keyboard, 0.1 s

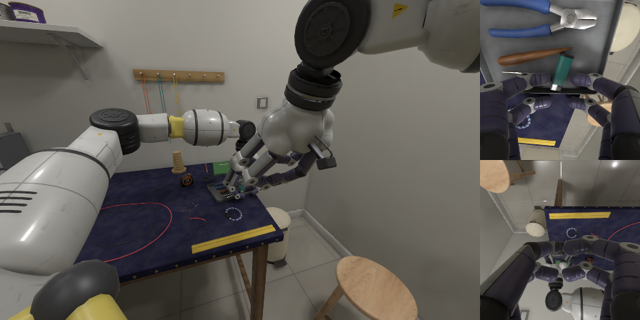R 96 220 413, -10 90 42, -96 3 -29, 0, tips 0 0 234, 29 18 173, -29 18 173, -29 -18 173. L 28 480 743, 3 100 -5, 88 0 47, 40, tips 29 33 211, 29 -32 210, -29 -32 210, -29 32 211. Camera 486, 0 36 93, 100 0 0

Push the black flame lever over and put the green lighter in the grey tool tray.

L> f1 x11
